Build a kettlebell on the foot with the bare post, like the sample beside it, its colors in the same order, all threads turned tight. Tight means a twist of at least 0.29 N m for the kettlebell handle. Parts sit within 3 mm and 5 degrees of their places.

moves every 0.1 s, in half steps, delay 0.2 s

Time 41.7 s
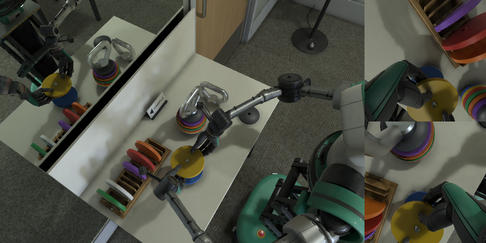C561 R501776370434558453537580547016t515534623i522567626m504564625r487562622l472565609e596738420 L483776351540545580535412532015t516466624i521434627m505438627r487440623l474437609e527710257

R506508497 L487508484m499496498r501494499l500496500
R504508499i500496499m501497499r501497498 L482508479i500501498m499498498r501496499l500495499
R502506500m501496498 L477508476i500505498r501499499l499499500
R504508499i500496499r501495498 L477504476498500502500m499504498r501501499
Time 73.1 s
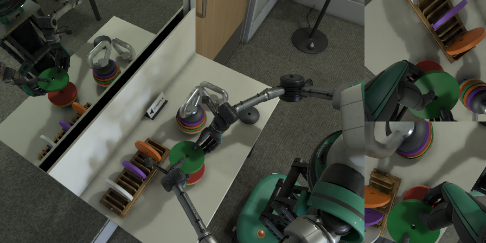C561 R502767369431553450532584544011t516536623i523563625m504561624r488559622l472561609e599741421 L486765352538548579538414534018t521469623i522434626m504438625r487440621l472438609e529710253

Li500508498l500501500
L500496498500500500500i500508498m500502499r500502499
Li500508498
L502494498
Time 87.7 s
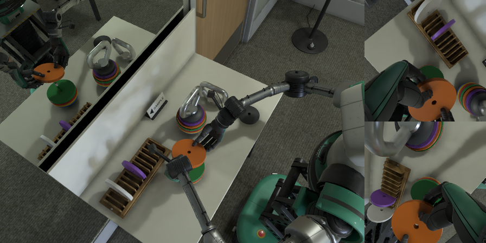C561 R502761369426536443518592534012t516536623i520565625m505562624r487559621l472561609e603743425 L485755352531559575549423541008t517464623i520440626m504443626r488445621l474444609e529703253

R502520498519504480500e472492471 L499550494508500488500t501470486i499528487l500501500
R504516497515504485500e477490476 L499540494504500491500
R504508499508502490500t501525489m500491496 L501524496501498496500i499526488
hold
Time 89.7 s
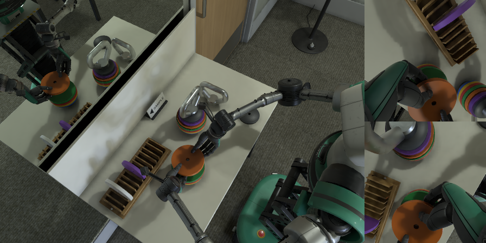C561 R501773369432556453533580549012t515536623i519564625m504561624r487559621l471560609e597742418 L484773351539543582538412528009t517464623i521439626m504442626r487444621l474443609e528710254

hold
L502498498
Lt497472488l501502500
R504496501t499518493i501483494m500493497r501498499 L504502499t497478491i499521491m500508496r500501500
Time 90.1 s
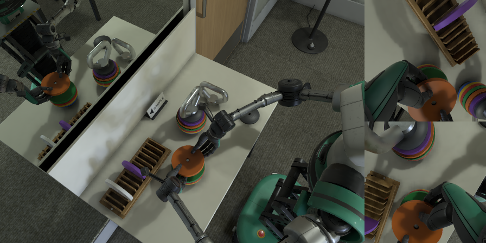C561 R501773369432556453533581549012t515536623i519564625m504561624r487559621l471560609e597743418 L483773351538543582538412529009t517464623i521439626m504442626r487444621l473443609e528710254

R504500501t500506498i501494499m500498499r500499500l501500500 L504506497t499492498i500508498m500503499l500501500
R504502501t500499500i499500500m500501500r500501500l500501500 L504508497t500501500i500499500m500499500r500499500l500500499
R502506500t500499500i499501500m500501500r500501500l500501500 L504510497t500501500l500498500
R502508500t500498500i499501499m500501500r500502500l500502500 L502512498t500502499i500500499m500499499r500498499l500498500
R504510499m500501499 L497512493t500502500i500501499m500499499r500498499l500498500
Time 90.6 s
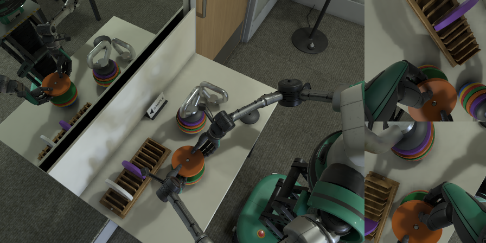C561 R501775369432557454533580550015t515535623i520567626m504563625r487560622l471562609e598743418 L483775351538544582538412529013t517466624i521435627m504440626r487443622l473442609e528710255

R504510501r500500499 L492510489t500506500i500498499m500495499r500493500l501497499
R504510501 L487508484t499505501i500499499m500495499r501494500l501495500
R504508501i500496499m501497499 L482508481500500500500i500501498m500497498r501494499l500493500e498500502
R504506499r500497499 L477508476t499502501i500505498e498498502
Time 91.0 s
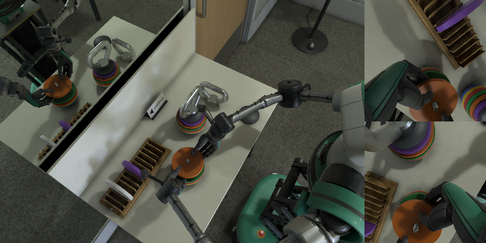C561 R501778369432557454533580550020t515533623i519570626m503567625r487564622l471564609e598744417 L482778350538544581538413530023t517470623i521430627m504434626r487435622l473438609e528711255

R504508501m501496499r500497499 L477504476498500502500
R504512501i501497500r500497499 L475494476489498508500t499500500m500502500r500501500
R507514505i501497500m500497499r501497499 L472476481479496516500i500501501r500502501
R512508510 L467460488468494524500m500502501
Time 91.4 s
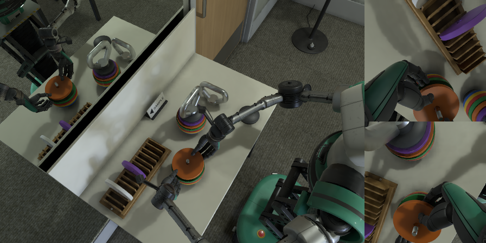C561 R501780369432557454533580550018t515533623i519567625m504565624r487563622l471563609e599746417 L477780345537545581539413531025t516473625i521434625m504432625r488432621l473432609e528711256

R517504515r501497499 L463454497459492530500
R520500519 L459452508454490535500
R523496522i499499500e519498525 L454456515450488538500e479452561
R525488524t500499500r500499499l500501500 L450460524451486540500e477452580
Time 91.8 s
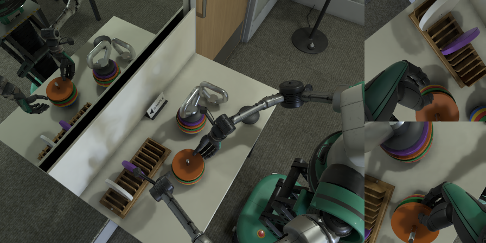C561 R503782371432557454533580550017t515533623i520567626m504564624r487562621l471563609e601747419 L470774342526565571549427548023t515472624i521435626m504434626r488433622l473432609e527706258

R525480526t500497500i501500500m499500500r500504501l500505500 L443464529453484540500e478460596
R523462526498500498500t500496501m500502501r500505501l501504500 L436474537455482539500e479474616
R517442525r500504501e510502510 L426484541455482541500e485488633
R510438520495500497500e500502500 L423504543457482541500
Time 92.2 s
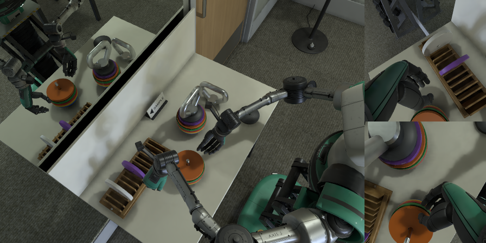C561 R509779376432557454533580550018t515531623i520565625m504563624r488563621l471566610e606746425 L457765346496590543559467574023t515472624i521435626m504435626r488433622l473432609e521696279

R505452513m500501501r500501500e496496501 L427522543462484538500e500548636
R500468508 L445536533473488530500
L465542521481492520500
L483528509490496512500
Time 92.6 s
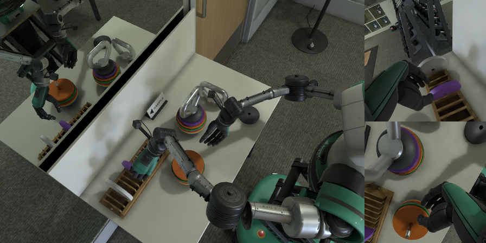C561 R510769380433557453535581548021t515529624i521565625m504565625r488565621l472568609e606746426 L443765353471594518554501584023t515472624i521435626m504435626r488433622l473432609e521700300

L496512503
hold
hold
hold
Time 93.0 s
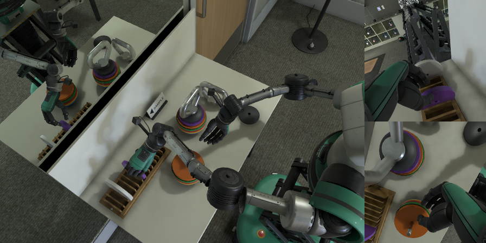C561 R510768380433557453535581548021t515529624i521565625m504565625r488566621l472568609e605745426 L438771355461592508550513586023t515472624i521435626m504435626r488433622l473432609e522707310

hold
R498500500 L500502500
R498502498 L498502500
L498502500
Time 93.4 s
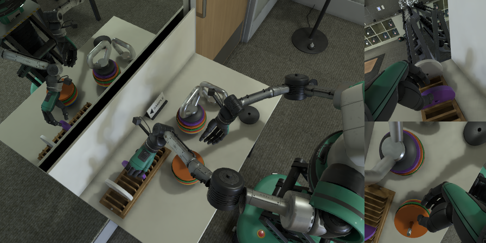C561 R510768380433557453535581548021t515529624i521565625m504565625r488566621l472568609e605745426 L438771355461592508550513586023t515472624i521435626m504435626r488433622l473432609e522707310

R500500500
hold
hold
L498508500502498500500
L496520501
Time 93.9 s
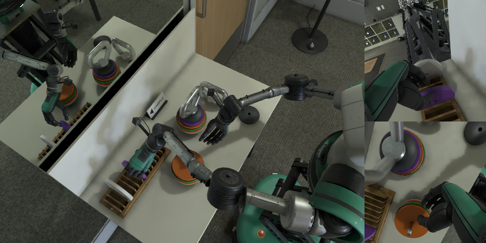C561 R510768380433557453535581548021t515529624i521565625m504565625r488566621l472568609e605745426 L437772355461592509550513586023t515472624i521435626m504435626r488433622l473432609e522708311

L494532503502500498500
L493534503
L493530505
L496524503
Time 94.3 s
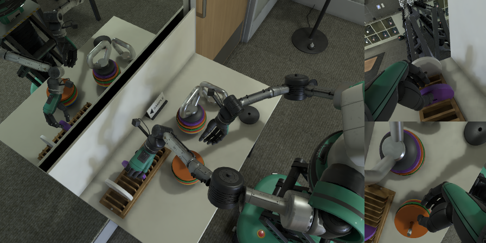C561 R510768380433557453535581548021t515529624i521565625m504565625r488566621l472568609e605745426 L436776356462592509550512586023t515472624i521435626m504435626r488433622l473432609e523712313

L498512500
hold
hold
hold
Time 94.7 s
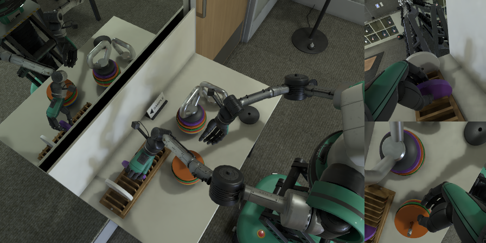C561 R510768380433557453535581548021t515529624i521565625m504565625r488566621l472568609e605745426 L435780356462592509550512586023t515472624i521435626m504435626r488433622l473432609e524715315

R500500500
hold
L500498500
hold
L500498500
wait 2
Rt500494500i500506500m500506500r500506500l500506500 Lt500495500i500507500m500506500r500506500l500504500
Rt500488500i500511500m500511500r500511500l500512500
Rt500487500i500512500m500513500r500512500l500512500 Li500507499m500506499r500506500l500504500
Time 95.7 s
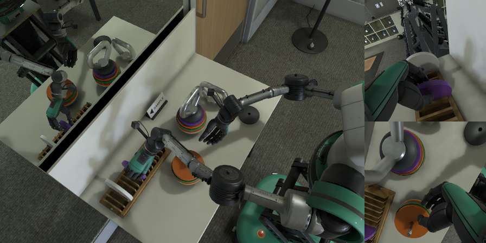C561 R510768380433557453535581548021t515529624i521565625m504565625r488566621l472568609e605745426 L435780356462592509550512586023t515472624i521435626m504435626r488433622l473432609e524715315

Rm500508500r500508500l500508500 Li500507499m500506499r500506500l500504500
Rr500504500 Lt500501500i500502500m500505500r500506500l500504500
Lt500493498i500504499m500501500r500506499l500507500
Lt502477492i499509496m500503498r500503499l500507500
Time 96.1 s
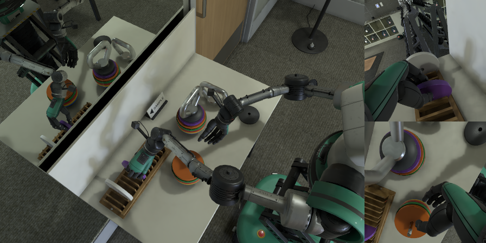C561 R510768380433557453535581548048t515515624i521578625m504579625r488579621l472581610e605745426 L435780356462592509550512586012t515469625i521443626m504442625r488442622l473438609e524715315

Lt504466485i499516493m501506496r500505498
R500490500496496501500 Lt504465483i499518491m501508495r501506497l501502500
R498476498489488504500 Lt504465483i498519491m501509495l501503499
R495466497482480512500 Lm500509496
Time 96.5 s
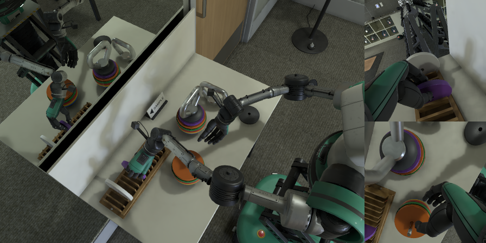C561 R510768380433557452535581548049t515515624i521579625m504579625r488580621l472582610e605745426 L435780356462592509550512586008t516466624i522443625m504443625r487443622l472442610e524715315

R495466493477474519500 L502494502t504466484
R491472487472470526500 L502484502i504520492
R489478484468472533500 L502468502
R491482483464478535500 L502446500
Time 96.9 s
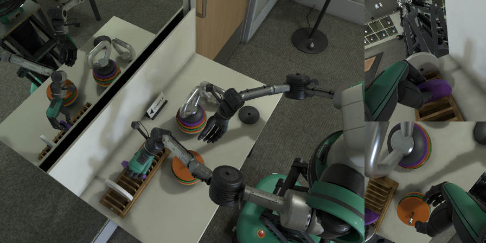C561 R509762379436546439523588542049t515515624i521579625m504579625r488580621l472582610e607746427 L435780356462592510550512586008t515466624i516443625m504443625r488443622l472442609e524715315

R493484483462484538500 L502422500
R494486481460488538500 L508396498e496440478
R494490481458494537500e536548477 L514382497502502500500e495432473
R492490481456498535500 L525376493502506500500t503465483i504521490r500503499e496422448
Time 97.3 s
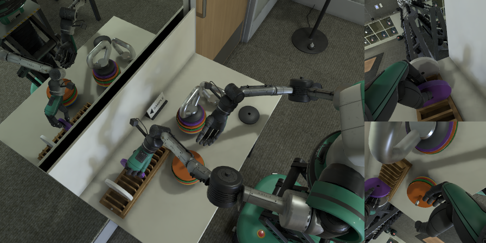C561 R506757374441509420492598517049t515515624i521579625m504579625r488580621l472582610e616757426 L435771357463592510550512586008t515467624i516444625m504443625r488443622l472443609e522707312

R490488481455502533500 L541378490502510500500e499418433
R490492480455506531500 L561382486504514497500
R488490480455510531500e519544450 L574386484504516497500
R486488480455514531500e516534454 L584390484504518497500t501466483i504523489
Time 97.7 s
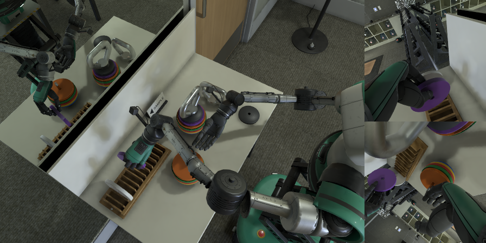C561 R504753370444470422469594487049t515515624i521579625m504579625r488580621l472582610e622766417 L441748355463592513555511583007t517465624i516443625m504444625r488446621l473445609e522692299

R486486478457516529500e508530446 L593398486502518500500
R483486477458518526500e502532424 L602408491500518500500
R479484477462522524500 L609418495500516500500t500466483i502522490
R480484479469522518500 L615434504498514500500
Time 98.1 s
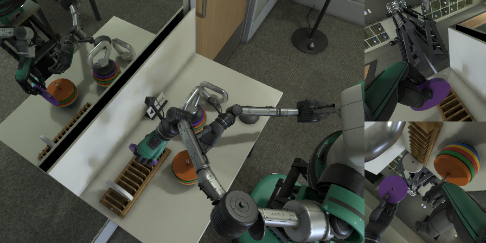C561 R500749367448437442448577463049t515515624i521579625m504579625r488580621l472582610e623773406 L458728353466592519565509576008t517466624i518443625m504444625r488445621l473445609e526681283

R484482481478520510500e495510444 L617448516498512500500e517470484
R491484487487514505500e497502476 L609466528498510500500e515470503
R497492494494508501500e499500494 L594480535498508502500e510476519
L576492534498506502500e506482523
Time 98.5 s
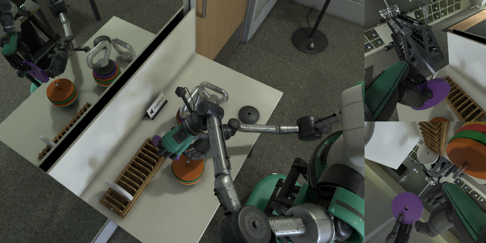C561 R496746364449422464434562458049t515515624i521579625m504579625r488580621l472582610e622776393 L481716354467592521571510569008t516466624i517443625m504444625r488445621l473445609e529675278

R502500500 L557496532498504500500e503488528
L535496522t499466483e502492522
L518494511500502498500e502494510
L506494501e502496500
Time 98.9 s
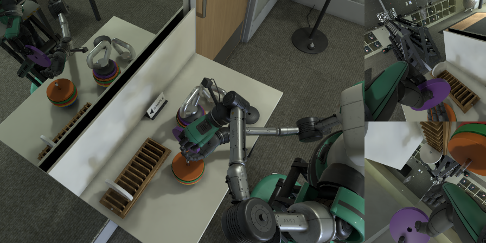C561 R496745364448421467433562458049t515515624i521579625m504579625r488580621l472582610e622776393 L495716361466592521574512567008t516466624i517443625m504444625r488445621l473445609e530672283

hold
hold
hold
hold
